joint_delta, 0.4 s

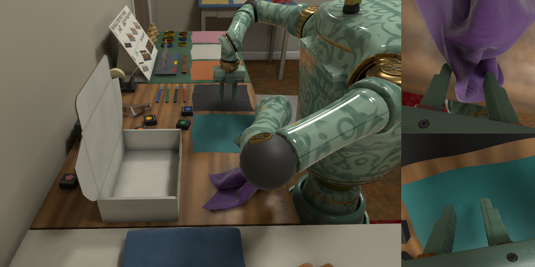R joints 98 65 -101 137 108 -98 13, 358 -253 93, 1 0 -100, -100 2 -1, 32. L joints 94 34 -112 142 95 -95 139, 281 124 45, -1 0 -100, 1 -100 0, 40. Torso joints 265. Base. Camera 470 786 648, -1 -82 -57, -100 1 0

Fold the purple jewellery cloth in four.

L533511515507542501485500
